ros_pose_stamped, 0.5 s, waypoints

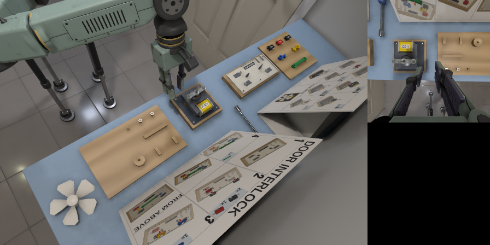R 689 294 129, 25 8 -97, 22 -98 -2, 28. Camera 979 96 642, -32 31 -90, 42 89 16
pose: {position: {x: 0.6887, y: 0.2944, z: 0.1287}, orientation: {x: -0.986, y: -0.106, z: -0.128, w: 0.026}}
gripper: {position: 0.0279}

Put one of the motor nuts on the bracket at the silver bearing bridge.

pose: {position: {x: 0.7029, y: 0.1892, z: 0.0787}, orientation: {x: -0.994, y: -0.108, z: -0.011, w: 0.002}}
gripper: {position: 0.0200}
